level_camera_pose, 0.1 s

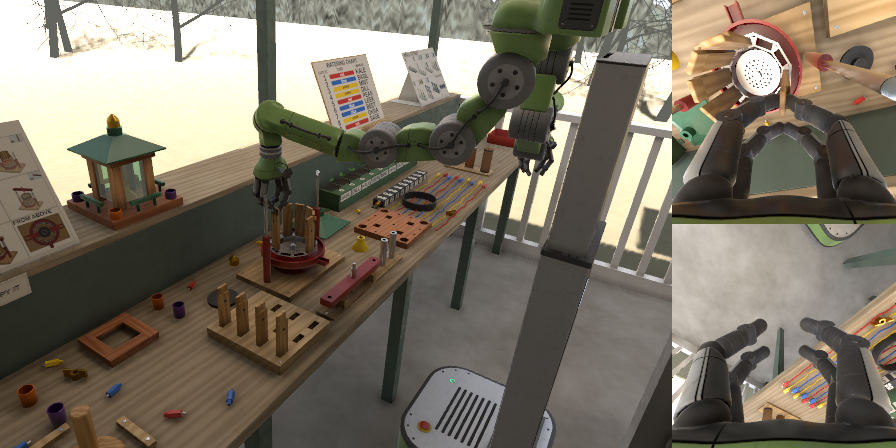R 770 584 1700, 0 100 0, -98 0 -18, 35, tips 18 -26 147, 18 26 147, -18 26 147, -18 -26 147. L -156 562 1236, 1 100 1, -78 2 -63, 2, tips 18 7 147, 18 -11 147, -18 -5 146, -18 6 145. Base. Camera 785, 2 44 90, 100 -5 0
R692646675500600500402500482035t500500500i500500500m500500500r500500500 L461641559501600501422502437002t500500500i500500500m500500500r500500500 B500500500

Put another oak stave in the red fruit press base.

R692646675500600500402500482036t500499500r500499500 L461642558501600502422502437000t500489495i500517493m500511495r500489495
